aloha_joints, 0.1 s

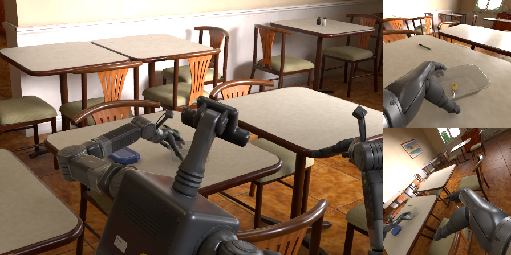R joints 96 34 -19 109 -96 82 -97, 550 -84 1022, -10 91 -40, 100 9 -5, 96, tips 15 -12 123, 21 106 124, 4 106 125, -13 107 122, -28 104 102. L joints -26 79 59 90 76 -43 60, 570 630 767, 55 -33 -76, -59 -81 -7, 96, tips 15 13 122, 21 -108 123, 4 -96 125, -12 -98 121, -28 -93 108. Torso joints 53. Camera -527 -943 1559, 55 76 -34, 81 -58 2
[-0.451, 1.387, 1.024, 1.567, 1.319, -0.756, 1.046, 1.00, 0.015, 0.013, 0.122, 0.021, -0.108, 0.123, 0.004, -0.096, 0.125, -0.012, -0.098, 0.121, -0.028, -0.093, 0.108, 1.668, 0.597, -0.329, 1.910, -1.683, 1.440, -1.698, 1.00, 0.015, -0.012, 0.123, 0.021, 0.106, 0.124, 0.004, 0.106, 0.125, -0.013, 0.107, 0.122, -0.028, 0.104, 0.102, 0.053]

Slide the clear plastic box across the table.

[-0.451, 1.387, 1.024, 1.567, 1.319, -0.756, 1.046, 1.00, 0.015, 0.018, 0.121, 0.021, -0.108, 0.123, 0.004, -0.084, 0.125, -0.012, -0.085, 0.121, -0.028, -0.085, 0.109, 1.668, 0.597, -0.329, 1.910, -1.682, 1.440, -1.698, 1.00, 0.015, -0.012, 0.123, 0.021, 0.106, 0.124, 0.004, 0.106, 0.125, -0.013, 0.107, 0.122, -0.028, 0.104, 0.102, 0.053]
